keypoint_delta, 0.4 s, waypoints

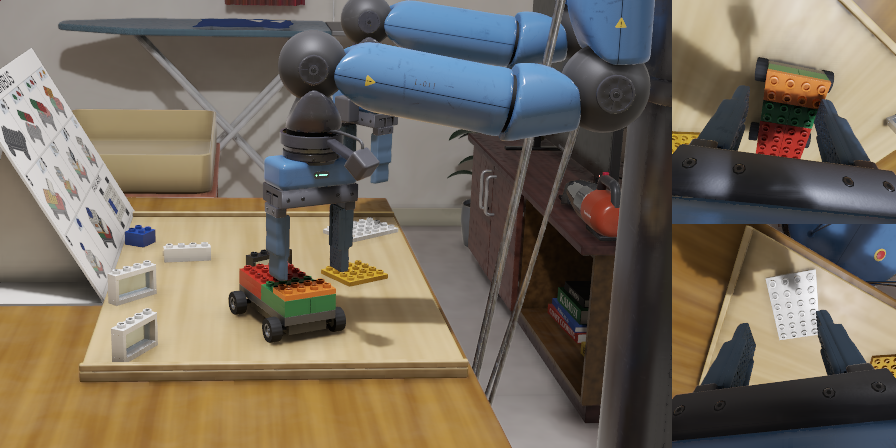R 49 377 1639, 0 100 0, 66 0 -75, 62. L -21 388 1207, 0 100 0, -88 0 -48, 66. Base. Camera 482, 1 27 96, 100 -2 0

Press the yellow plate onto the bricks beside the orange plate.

R500500500 L537513638509500497494499505 B500500500
